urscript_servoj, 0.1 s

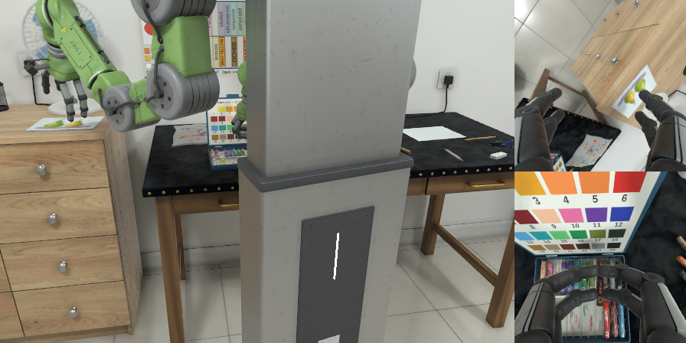R joints -15 -18 65 56 15 -94 145, 578 -116 73, 44 -10 -89, -21 -98 1, 0, tips 18 -8 130, 18 5 130, -18 11 130, -18 -12 131. L joints 30 -2 61 74 58 -135 -129, 541 430 243, 43 11 -90, 79 43 44, 112, tips 18 64 147, 18 -64 147, -18 -64 147, -18 64 147. Torso joints 682. Base. Camera -681 342 506, 86 -33 -39, -36 -93 0
servoj([-0.2682, -0.3221, 1.1336, 0.9722, 0.2701, -1.6329, 2.5371]) # right
rq_move(255) # right
set_thumb([0.018, -0.008, 0.130]) # right
set_index([0.018, 0.005, 0.130]) # right
set_middle([-0.018, 0.011, 0.130]) # right
set_ring([-0.018, -0.012, 0.131]) # right
servoj([0.5250, -0.0421, 1.0584, 1.2895, 1.0041, -2.3556, -2.2563]) # left
rq_move(28) # left
set_thumb([0.018, 0.064, 0.147]) # left
set_index([0.018, -0.064, 0.147]) # left
set_middle([-0.018, -0.064, 0.147]) # left
set_ring([-0.018, 0.064, 0.147]) # left
set_torso([0.682])
set_base([0.000, 0.000, 0.0000])

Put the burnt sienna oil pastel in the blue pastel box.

servoj([-0.2758, -0.3113, 1.1300, 0.9647, 0.2717, -1.6274, 2.5400]) # right
rq_move(254) # right
set_thumb([0.018, -0.007, 0.130]) # right
set_index([0.018, 0.003, 0.129]) # right
set_middle([-0.018, 0.008, 0.129]) # right
set_ring([-0.018, -0.008, 0.129]) # right
servoj([0.5258, -0.0439, 1.0601, 1.2904, 1.0062, -2.3568, -2.2559]) # left
rq_move(29) # left
set_base([0.000, 0.000, 0.0003])
